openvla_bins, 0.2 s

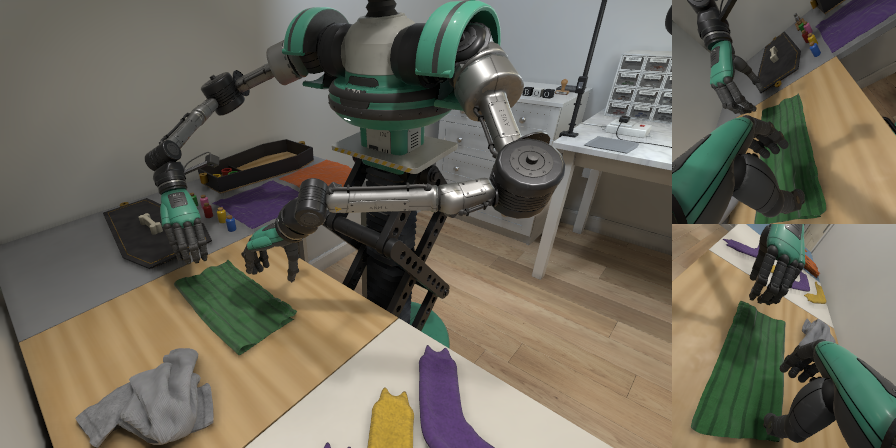R -312 56 874, 7 89 44, 46 37 -81, 57, tips 15 12 124, 21 84 125, 4 85 125, -13 85 121, -26 84 111. L -120 94 791, -1 85 53, 84 29 -45, 57, tips 15 -12 125, 21 -83 125, 4 -85 126, -13 -85 122, -27 -84 111. Base. Camera 1330, -5 -87 -50

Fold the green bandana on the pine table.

130 142 113 131 117 123 159 128 128 128 127 128 128 128 128 128 128 128 128 128 128 128 111 128 140 127 139 131 158 128 134 128 128 124 128 128 126 127 128 128 128 128 128 128 128 128 128
